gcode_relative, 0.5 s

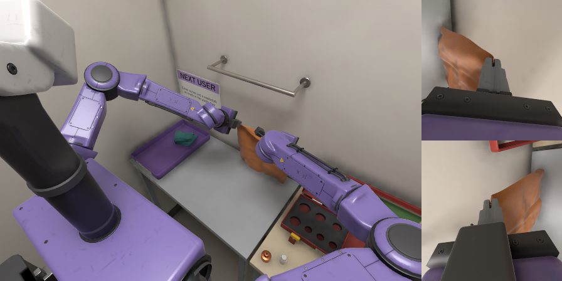R 628 -148 1070, 78 -7 -63, -63 6 -78, 3. L 649 93 1071, 78 -7 -63, 62 -6 78, 3. Base. Camera 34 -278 1638, 56 48 -68, 60 -80 -7

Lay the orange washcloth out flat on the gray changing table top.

T1 G91 G1 X-74.7 Y5.7 Z-68.7 A1.4 B12.9 C0.2 S4.9
T2 G91 G1 X-74.5 Y8.9 Z-68.4 A1.2 B12.9 C-0.1 S5.3
